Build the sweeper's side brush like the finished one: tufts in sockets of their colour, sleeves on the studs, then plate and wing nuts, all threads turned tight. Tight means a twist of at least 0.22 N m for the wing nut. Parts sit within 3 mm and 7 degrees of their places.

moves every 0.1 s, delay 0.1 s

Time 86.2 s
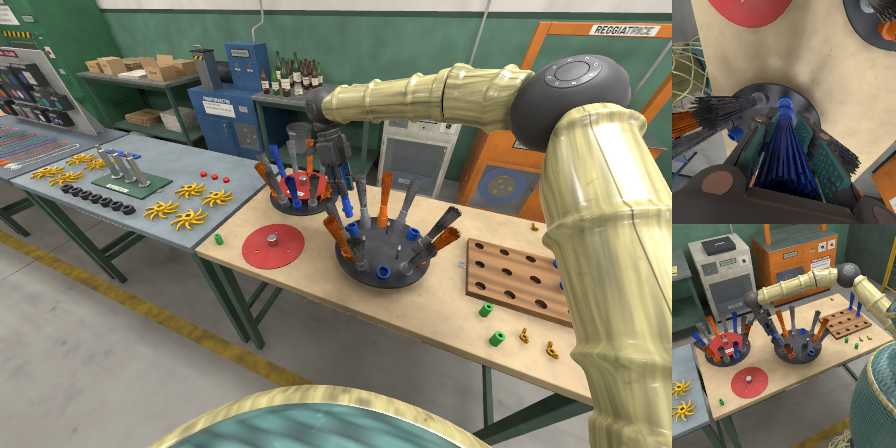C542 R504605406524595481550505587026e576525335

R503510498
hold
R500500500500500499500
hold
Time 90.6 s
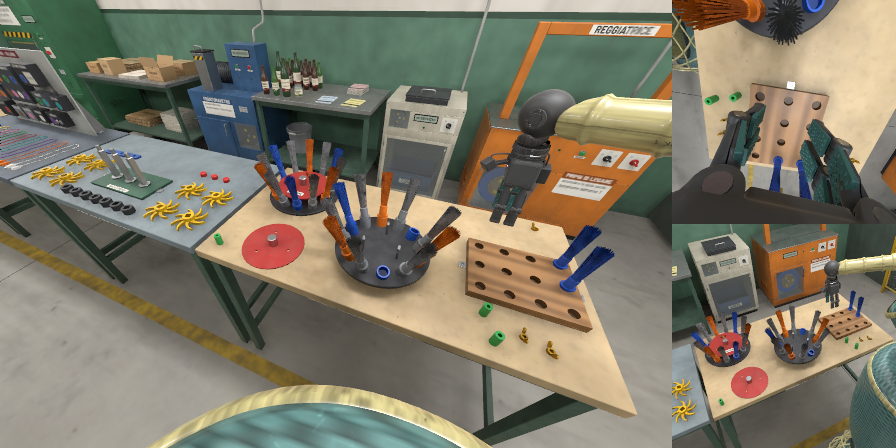C542 R609598371506600495549501587058e664527272

R546518485502500502500
R546519484502500502500
R546519484502500502500
R545520484e517524469
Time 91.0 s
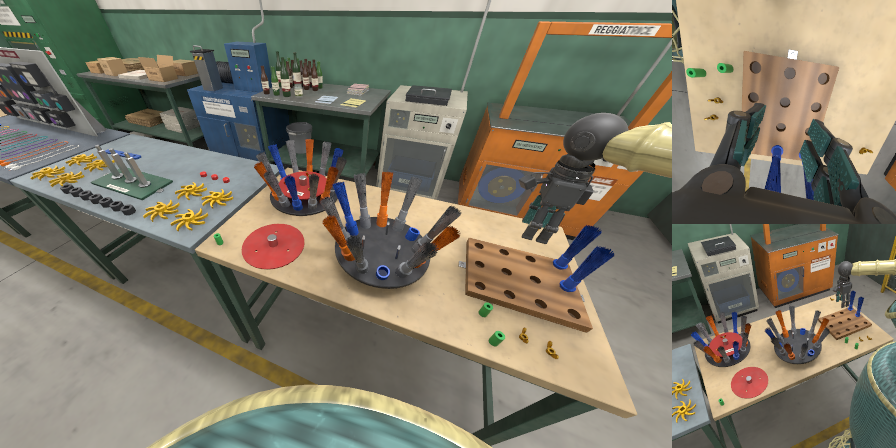C542 R630606365503600498549500587058e673535257

R545520484501500501500
R544522484501500502500
R543524484501500501500
R537527484501500500500
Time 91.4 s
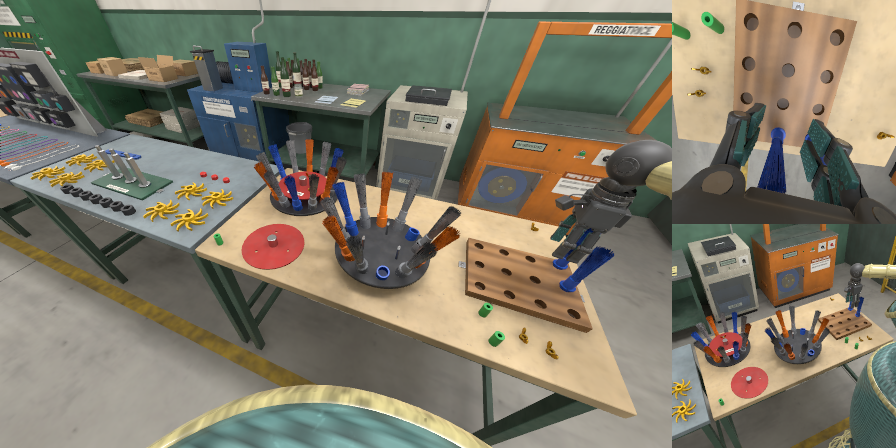C542 R650616358500600500549500587058e680546243

R530528485501500500500
R522523488
R516518491500500500460
R508510495500500500460
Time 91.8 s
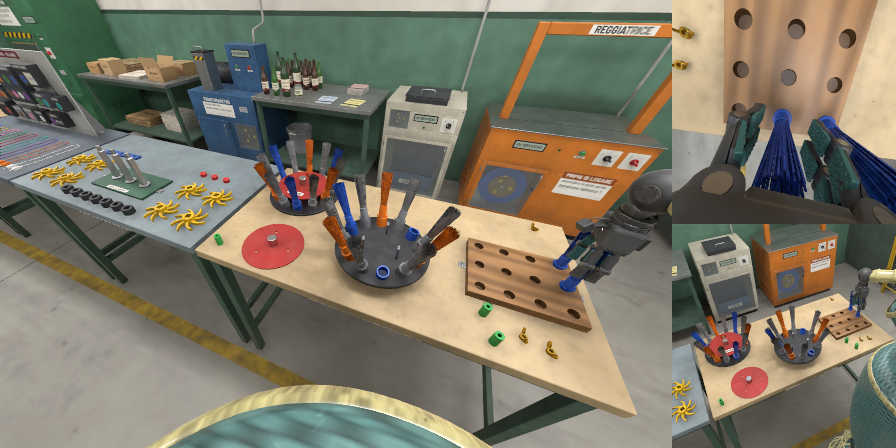C542 R663627352499600501549500587058e683553234

R501503498500500499460
R498500500500500499462
hold
hold
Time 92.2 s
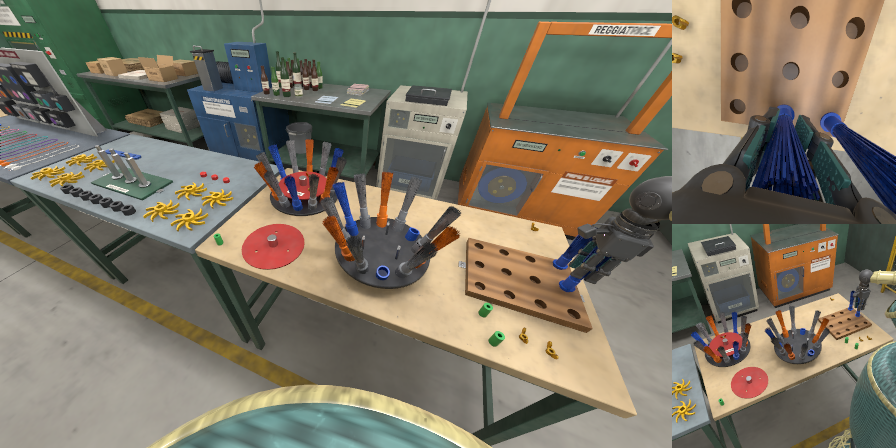C542 R664629351500600501549500587026e684554233

R500499500
hold
hold
hold
R499489500
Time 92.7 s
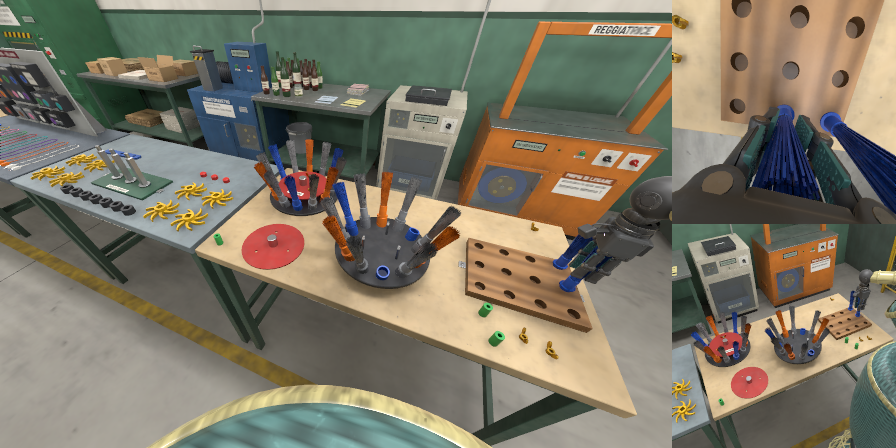C542 R664629351500600501549500587026e684554233

R498478500
R495469500
R489464499
R477462498501500500500
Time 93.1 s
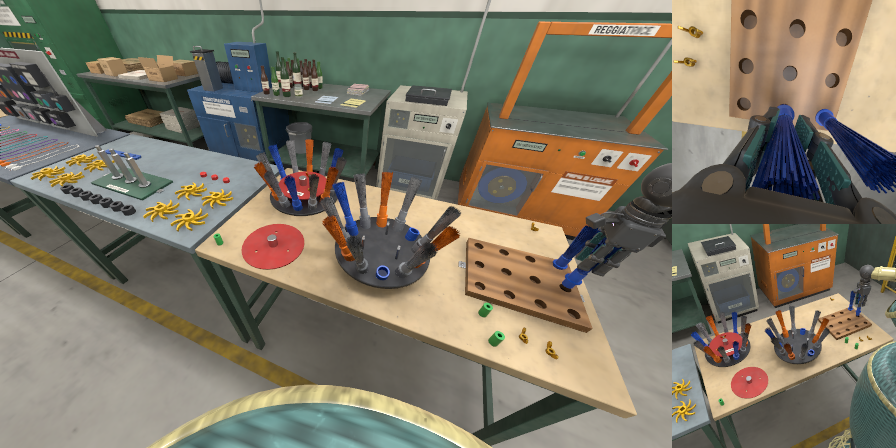C542 R663619351500600501549499587026e683552232

R464464497502500500500
R455467497502500500500e497489502
R451470497502500500500e497490505
R450474497502500500500
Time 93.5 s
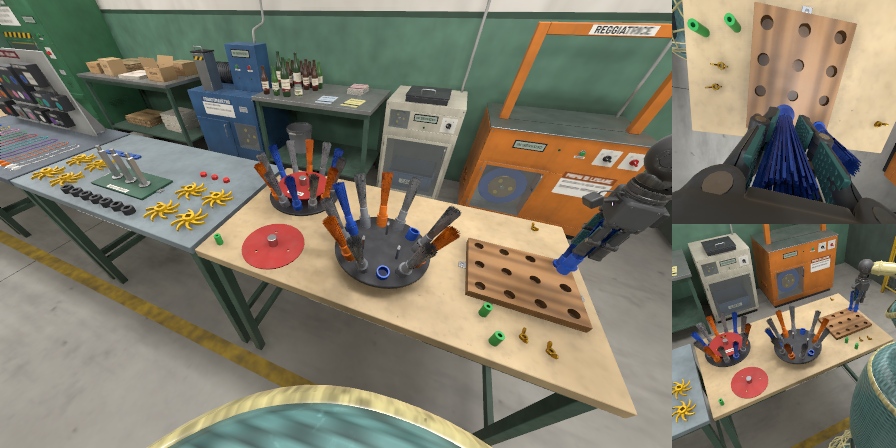C542 R647604350500600504549496587026e682546232

R449476496502500500500
R448477496503500500500
R448477496503500500500
R447478495503500501500
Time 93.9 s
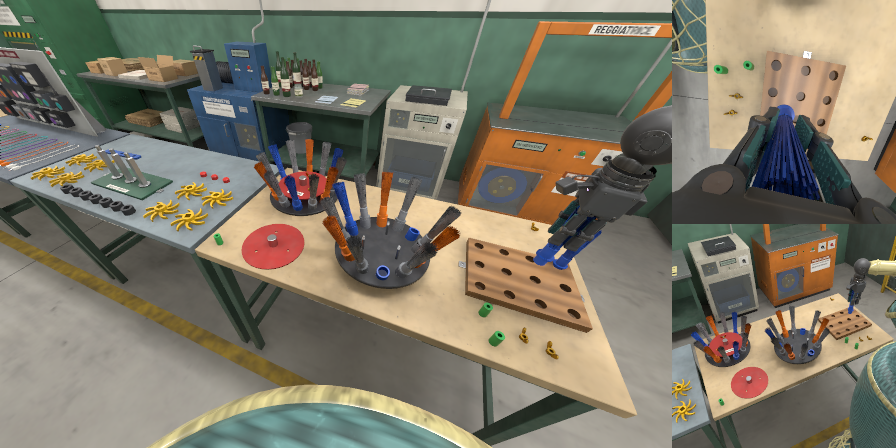C542 R625593348501600508549492587026e680540235

R448480495503500501500
R448480494503500500500
R447480493503500500500e489480517
R446480493503500500500e488480519
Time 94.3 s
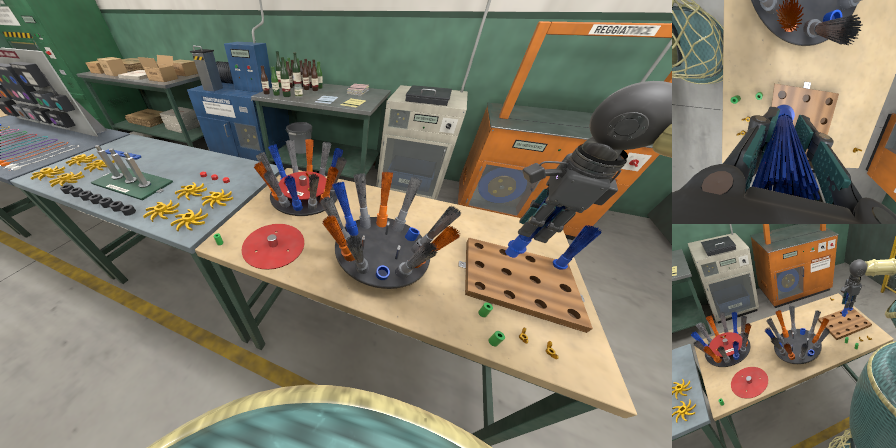C542 R602585345502599513549488586026e676531241

R446482492503500500500
R447482491503500501500
R447483491503500501500
R447483490503500500500
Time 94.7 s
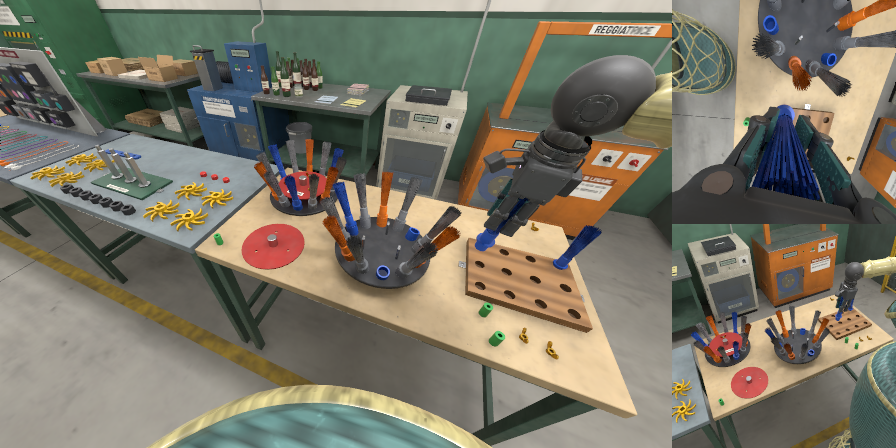C542 R579576341502598518549484585026e669520249

R446485490503500500500
R445488490503500500500
R445494491503500501500e471474526
R447504495503499501500e471479530
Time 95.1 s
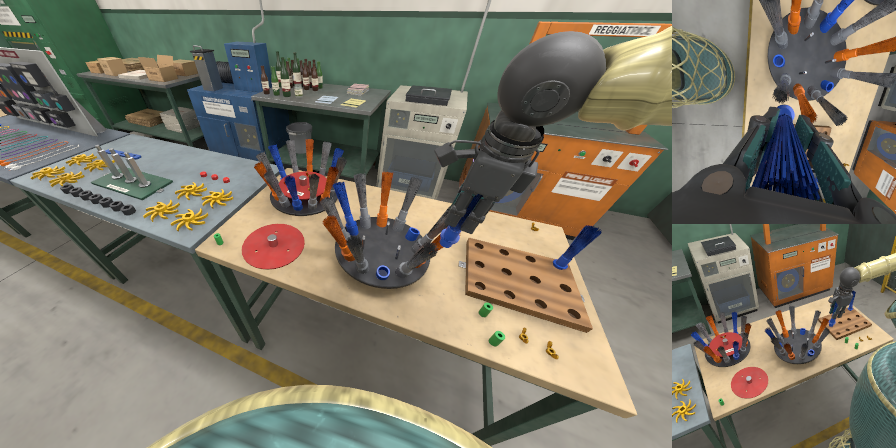C542 R556571336503597522549479584026e658506258

R451517500503500501500e469483534
R460531506503500500500
R469542510503500500500
R479548513
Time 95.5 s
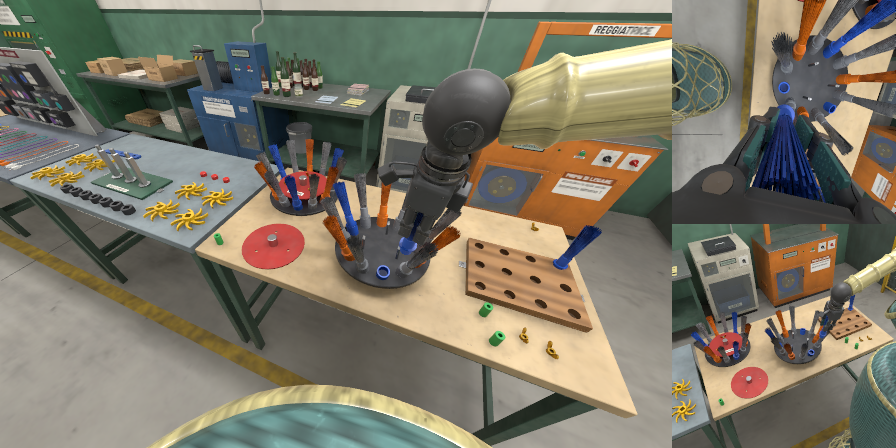C542 R537580336504596527549475583026e645498273

R488550515502499501500
R494545514502499501500
R497538511502500500500e495516524
R498532509502500500500e496515520
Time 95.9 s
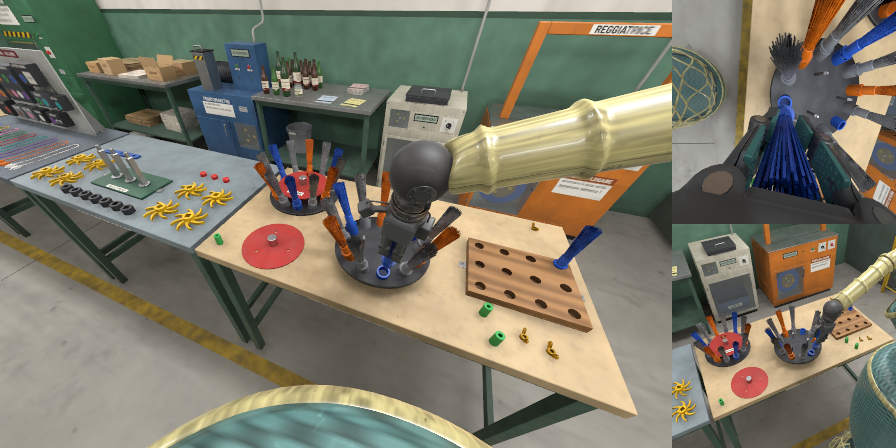C542 R532600342503596529549473583026e637502287

R499527509
R500515505
R500504502
hold
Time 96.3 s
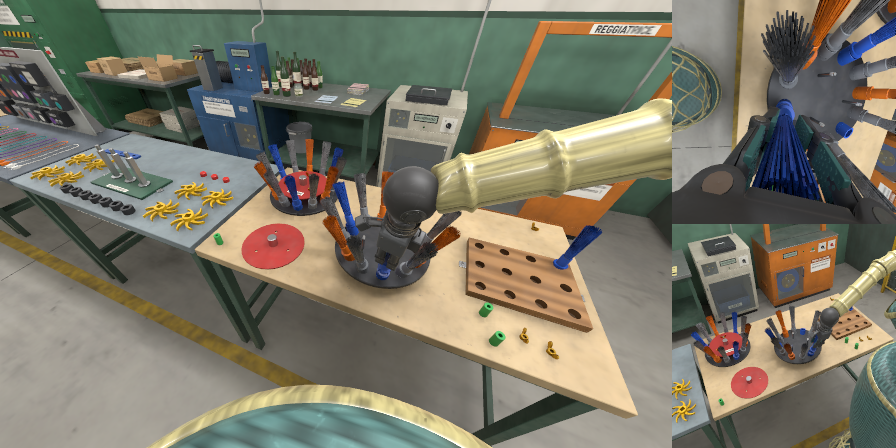C542 R531609344503595530549472583026e635507293

hold
R500504501
R501508503
R501512504
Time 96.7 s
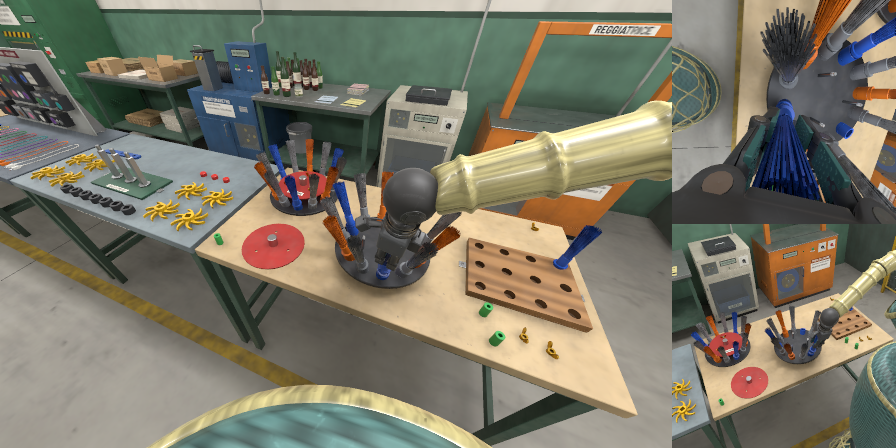C542 R531611345503595530549472583026e635507294

R500514504
R500515505501500500500
R500514505
R500509503
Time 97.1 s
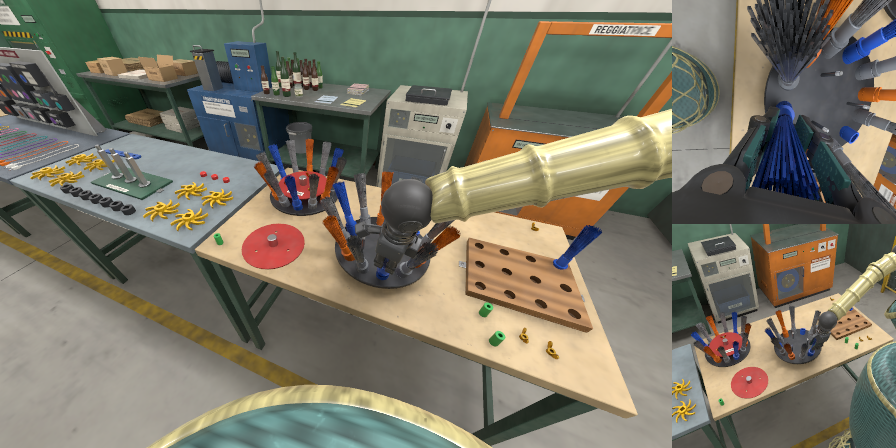C542 R532617347503595531549472582026e634510297

hold
R500501500
hold
R500501500499500500531
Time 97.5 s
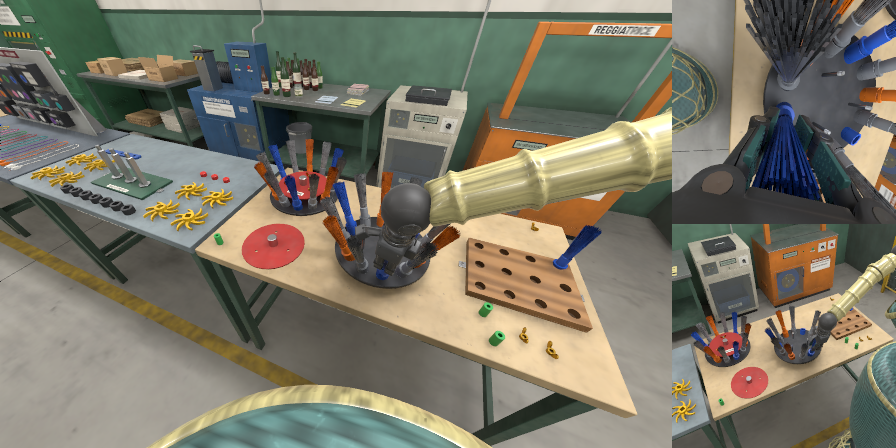C542 R532618347503595531549471582026e634511298

hold
hold
hold
R500498499
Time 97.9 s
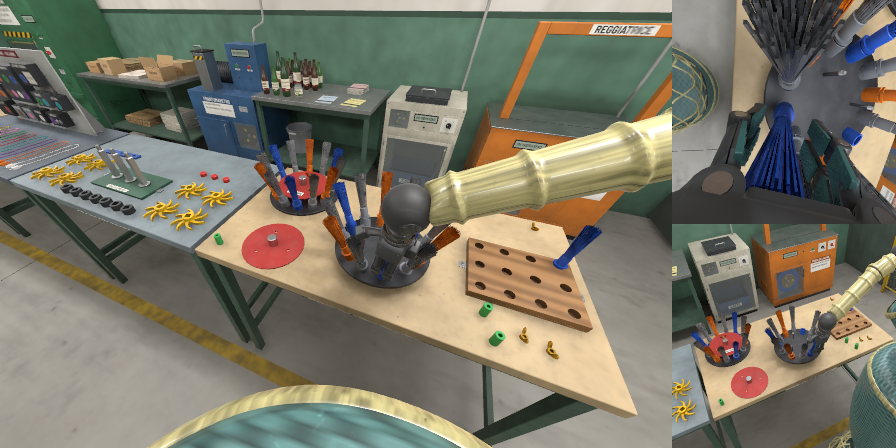C542 R532619347503595530549472583058e634511298

R499490497
R499481493
R499469487
R499460484e507482477
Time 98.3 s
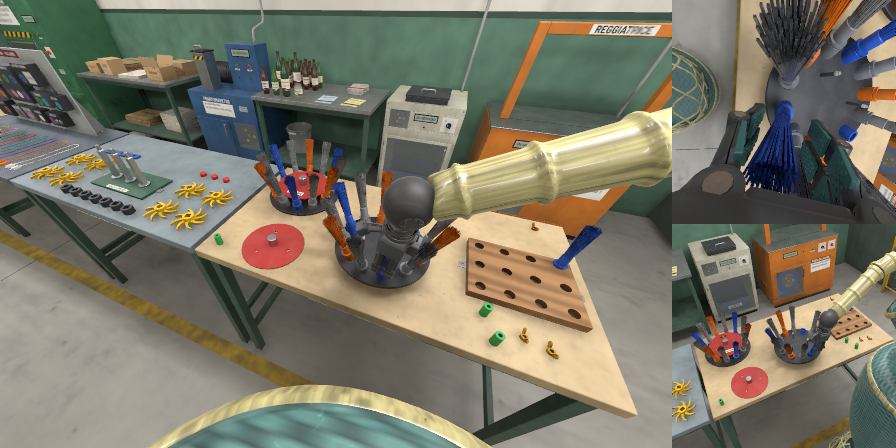C542 R532613345503595530549472583058e635509296

R502454483499500500500e510483472
R508453483498500500500e514486467
R517459487498500500500
R528468493497500500500
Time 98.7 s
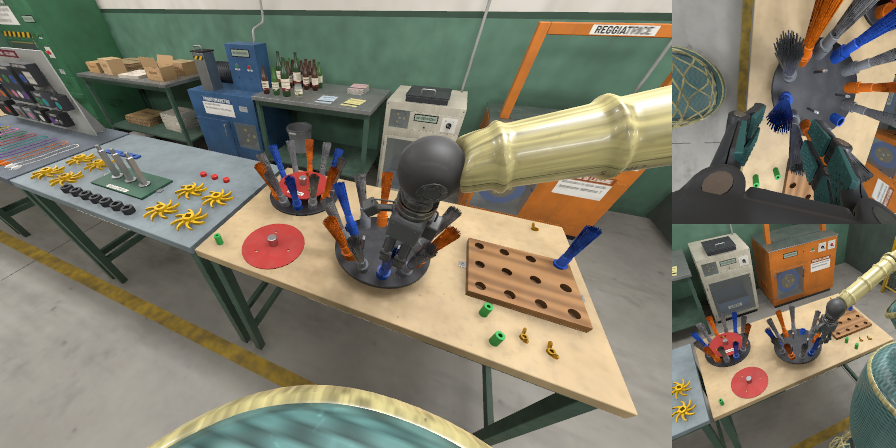C542 R534593338503596529549473583058e640501283

R539482501497500500500
R547495508497500500500
R551506513497500500500
R551513515496500500500e530531480
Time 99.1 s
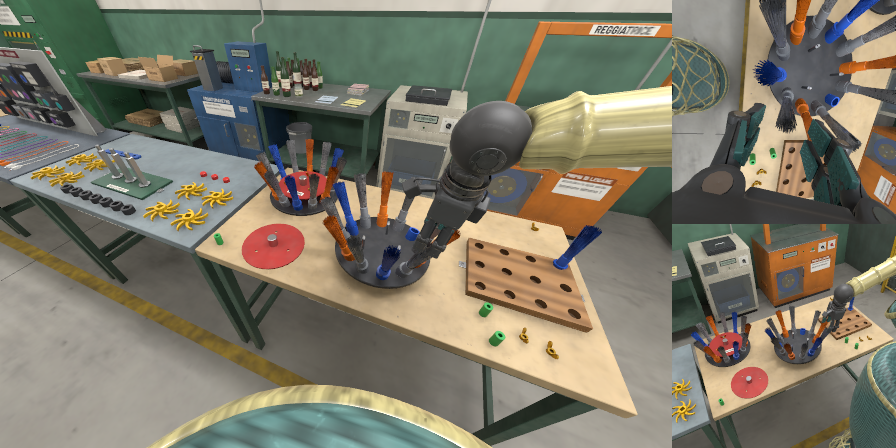C542 R552587339502597526549477584058e653506269

R550517517496501500500
R550519518497501500500
R549518518497500500500
R549517517497500500500
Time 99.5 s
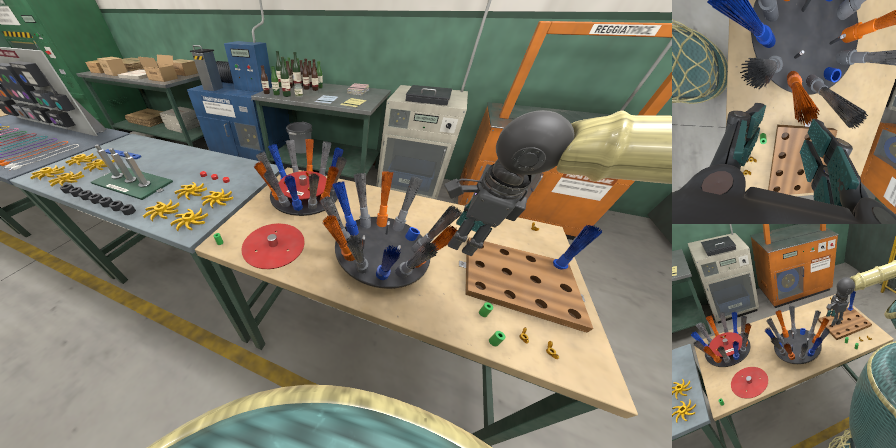C542 R574594347501598520549482585058e665518260

R550516518497500499500
R550515518496500499500
R551514518496500500500
R551512519497500500500e510518492
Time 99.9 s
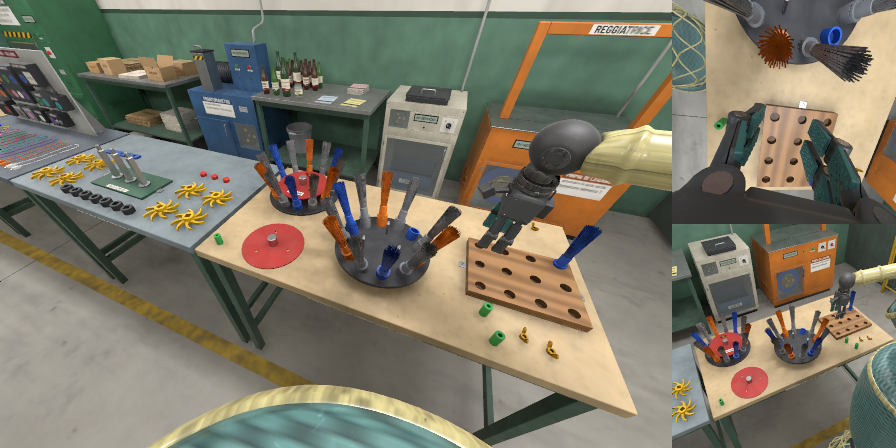C542 R596601355501599514549487586058e671528255

R551510519497501500500e508516495
R551509519497501499500e506513497
R551507519497500499500
R551507518497500500500
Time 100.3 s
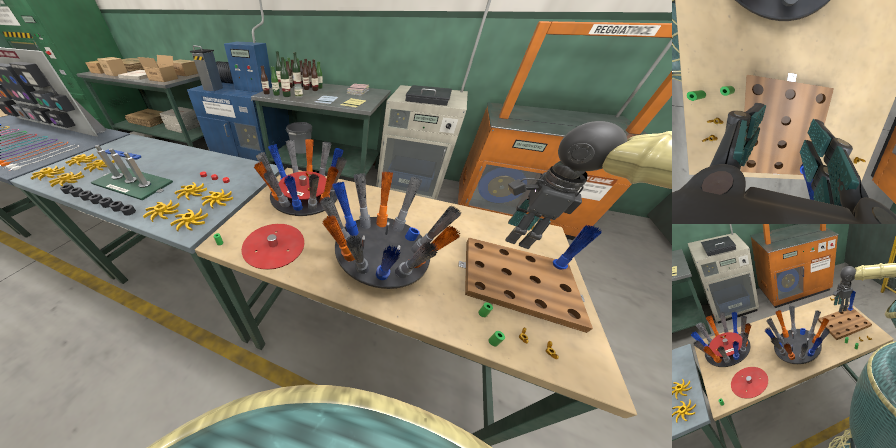C542 R619606363500600509550492587058e675535252

R551506518497500500500
R552507518497500499500
R552510516498500499500
R551512514498500499500
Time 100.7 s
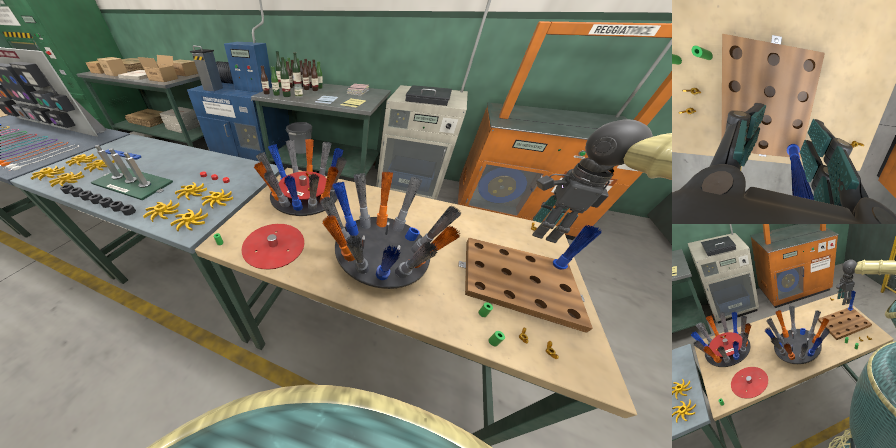C542 R642609371499600504549497587058e676538253

R550516510498500499500
R547522506498500499500
R539528498
R530532491
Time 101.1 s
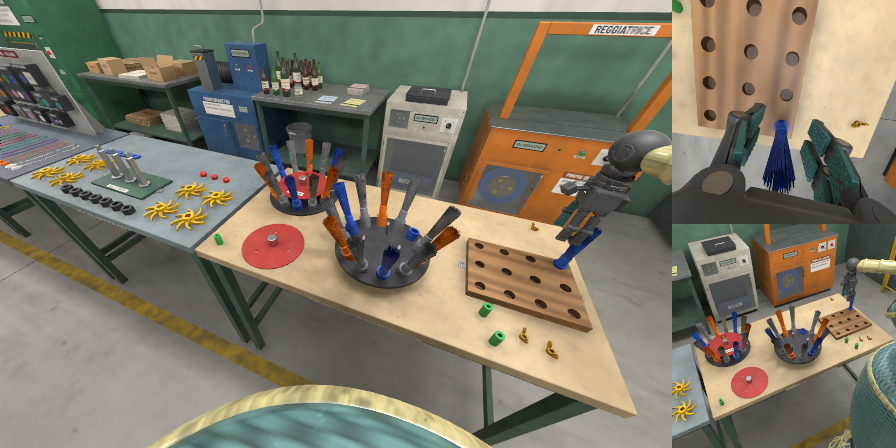C542 R663617375499600501549500587058e676543255

R521528490500500499500
R513521492500500499460
R506511496500500500460
R501504499500500500460
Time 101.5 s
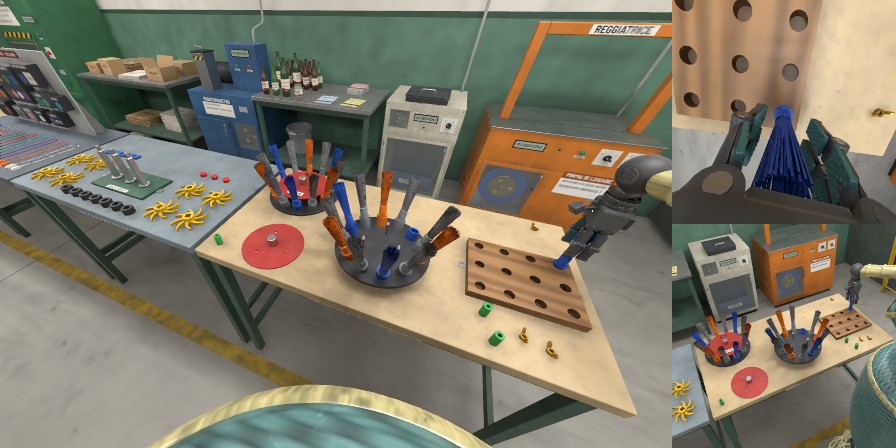C542 R672629371499600500549500587044e678548252

R499500500500500499467
hold
hold
R499490500
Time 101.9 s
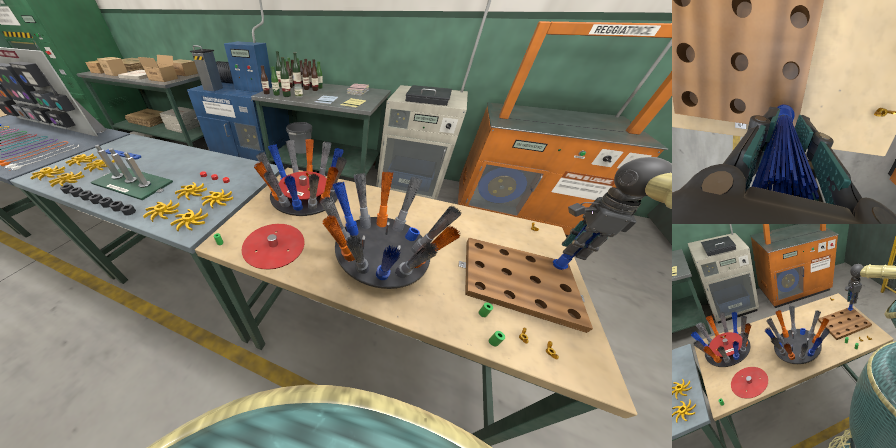C542 R672629371500600500549500587026e679548252

R499481500
R496474501500500501500
R492472502e499495499
R481476505499500501500
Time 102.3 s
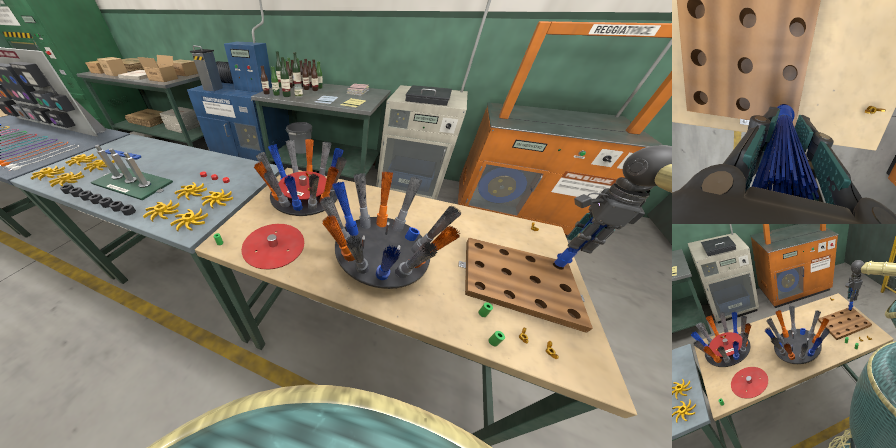C542 R671621371499600501549500587026e678546252

R469482509499500502500
R458487513499500503500
R451490514498500504500
R449493515498500504500
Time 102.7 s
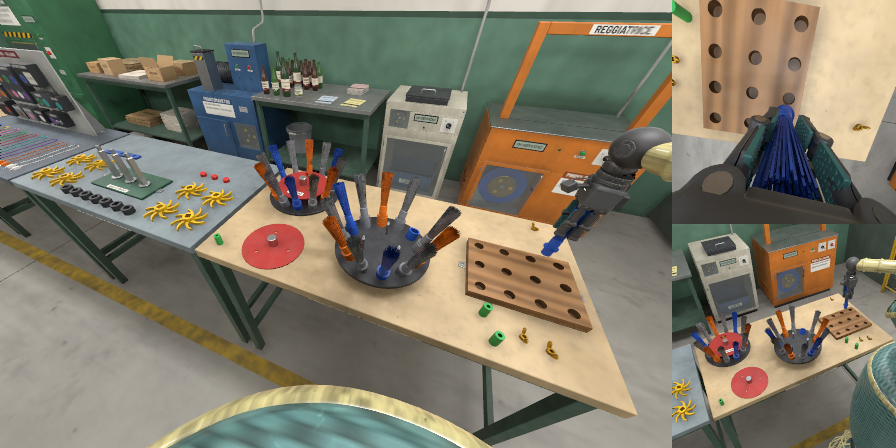C542 R656614375496600499549503587026e676543256

R448495515498500504500
R448496515498500505500
R448496515498500506500
R449496515498500506500
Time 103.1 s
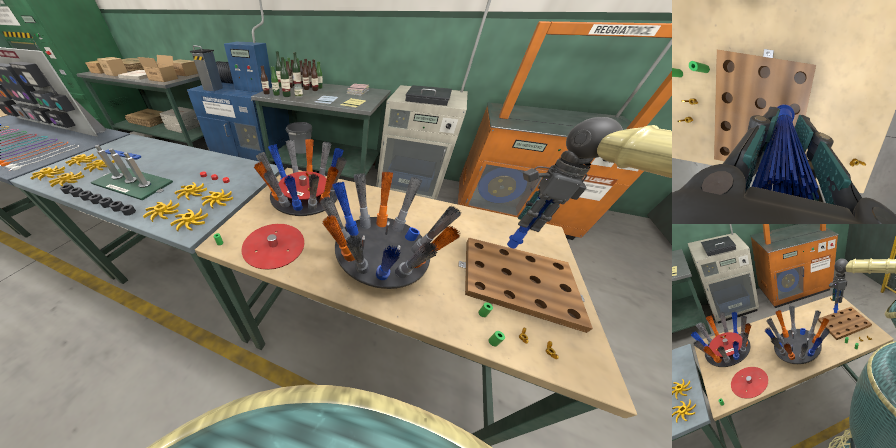C542 R634612382489599495549509587026e671539267

R449496515498500505500
R448496515498500505500
R448496515499500505500
R449496515499500505500
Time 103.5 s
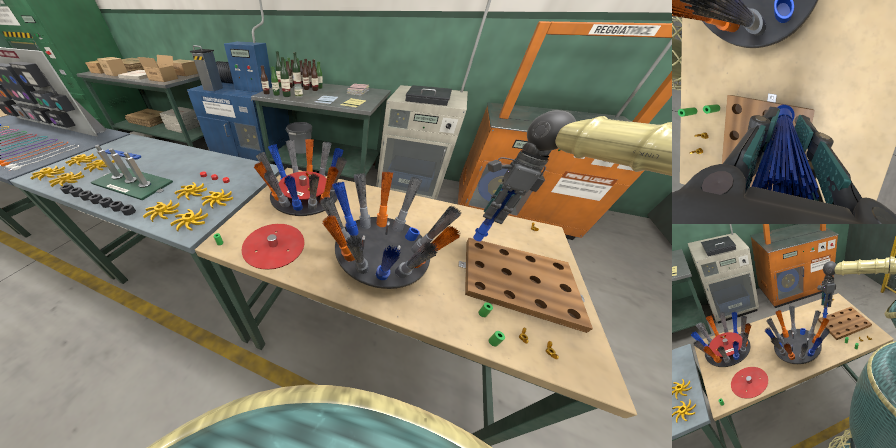C542 R611610388482598492548516586026e664537279

R449496515498500505500
R449496515498501505500
R449497515499500505500
R453498513499500504500
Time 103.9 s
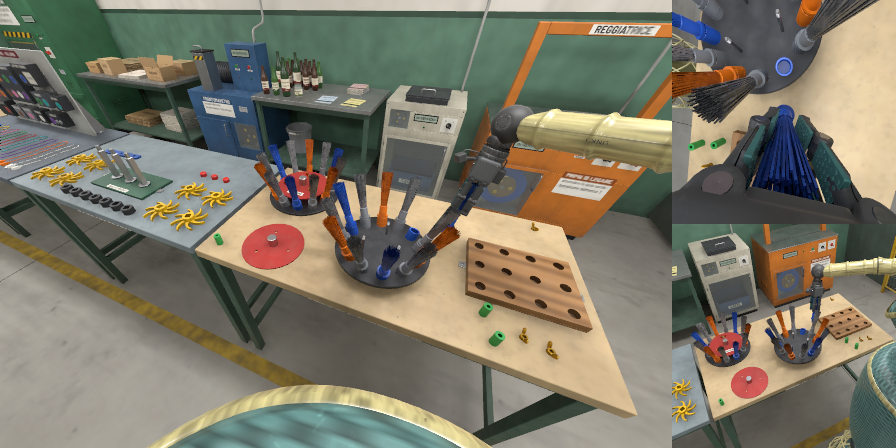C542 R588609394475596489547522586026e655535291

R460499511499500503500
R471501508500500502500
R481503504
R490502501
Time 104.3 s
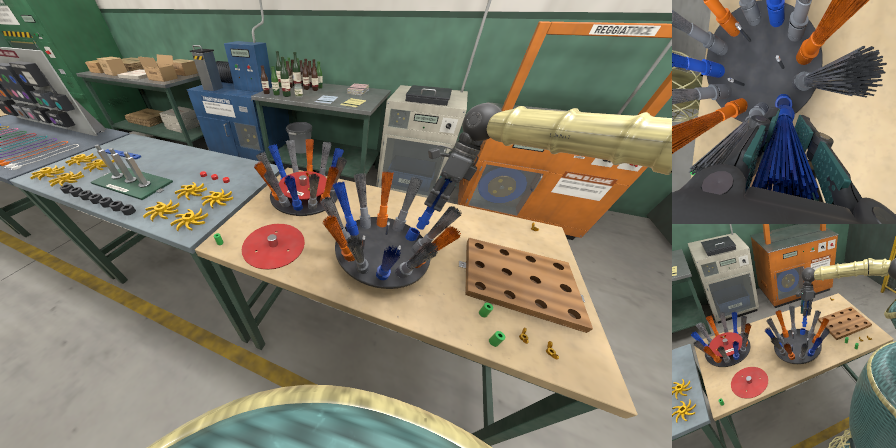C542 R573609398472595488546524586026e648535300

hold
R500499500500500501500
hold
R500500500
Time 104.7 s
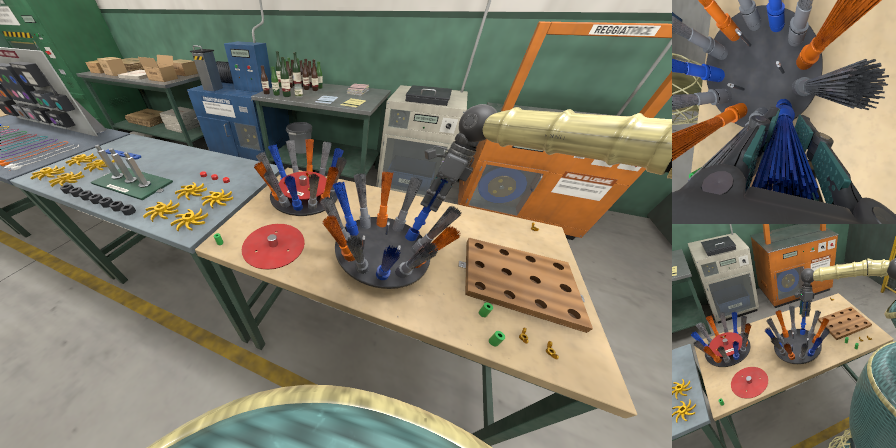C542 R571610399471595488546525586026e647536301

R499503499
R498506498
R497511498
R496514498
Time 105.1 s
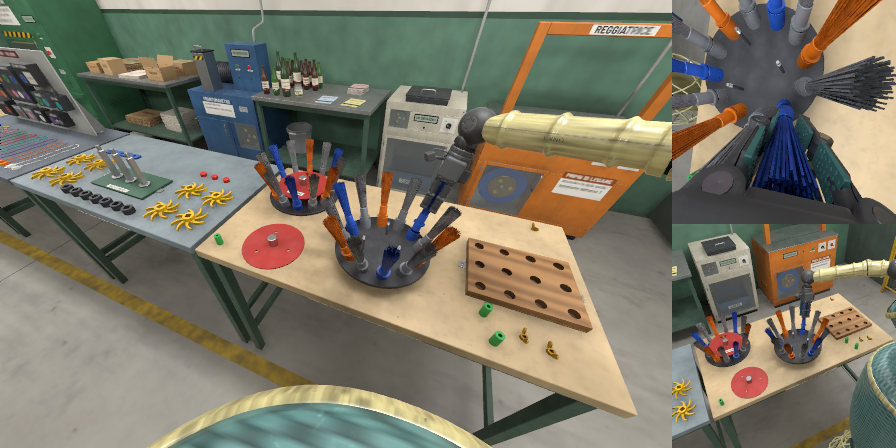C542 R571612398471595488546525586026e647537302

R495516498
R495514498
R497509499
hold
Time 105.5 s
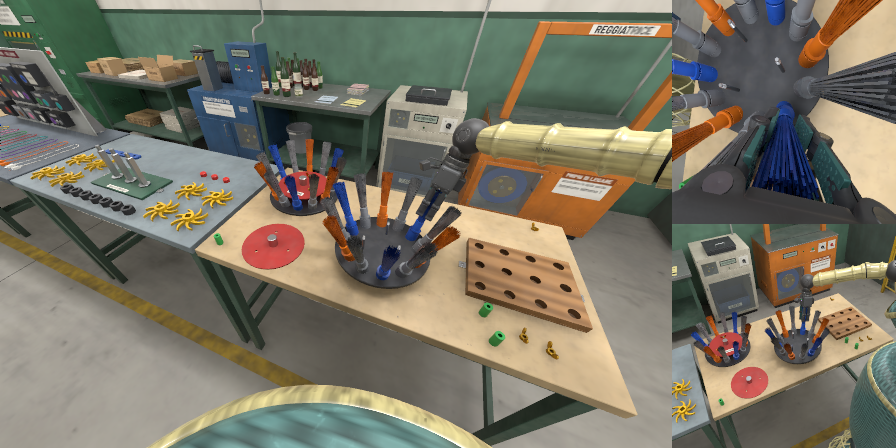C542 R569618397471595488546525586026e647539303

hold
R500501499500500499531
hold
R499500500
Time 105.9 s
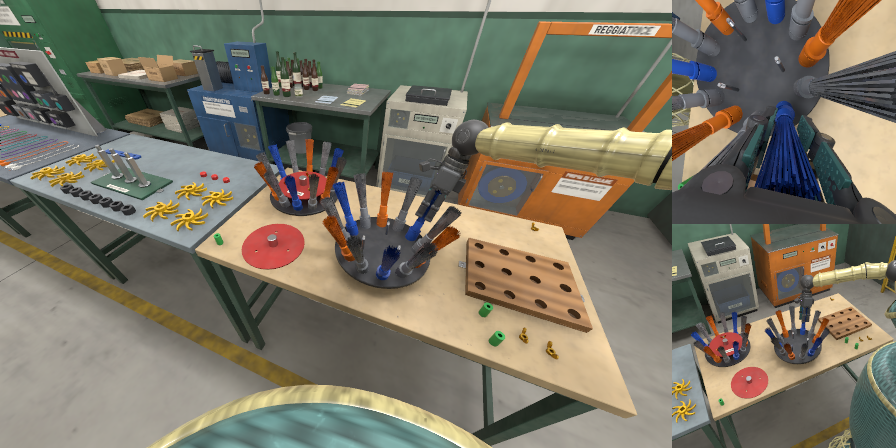C542 R569618397471595488546525586038e647539303

hold
hold
hold
R501495500
R504487501
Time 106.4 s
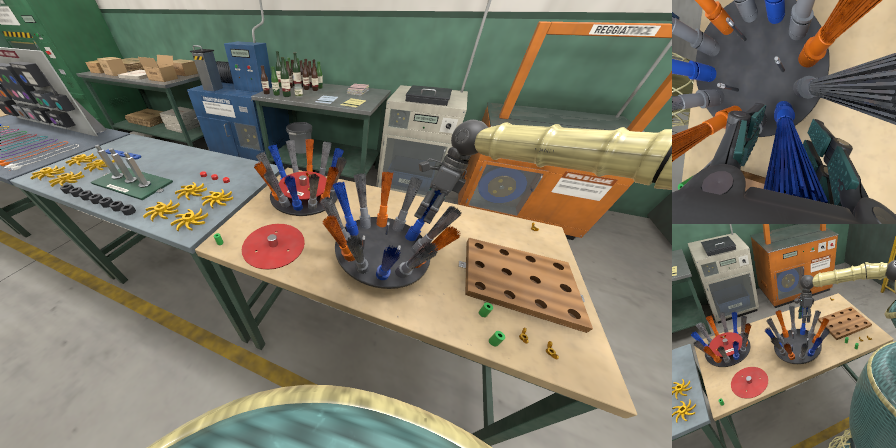C542 R569618397471595488546524586058e647539303

R509476503
R513467505
R516459506500500499500
R518454505501500498500
